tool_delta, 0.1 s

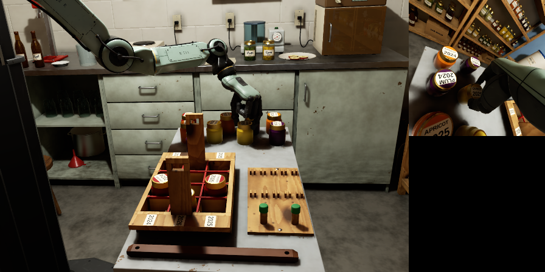R 117 459 1208, -8 99 -11, 81 0 -59, 26, tips 20 25 148, 19 87 150, 8 53 83, -13 49 74. Base. Camera 531, -2 38 92, 100 5 0

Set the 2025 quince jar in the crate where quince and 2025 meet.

R500500500500500500485t502526494i504474493m500500496r500501497
